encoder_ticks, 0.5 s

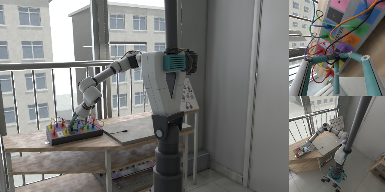R joints 96 7 -114 92 -133 63 120, 629 118 81, 66 10 -75, -73 30 -61, 11, tips 0 -9 199, 15 7 199, -8 3 199. Torso joints 345. Base. Camera -628 870 533, 65 -74 -18, -75 -66 -1
3140,2123,750,3095,529,2764,3417,11,0,-9,199,15,7,199,-8,3,199,345,0,0,2048

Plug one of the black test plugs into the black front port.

3127,2123,744,3082,520,2754,3416,1,0,5,193,-5,-3,191,11,-6,190,345,0,0,2048
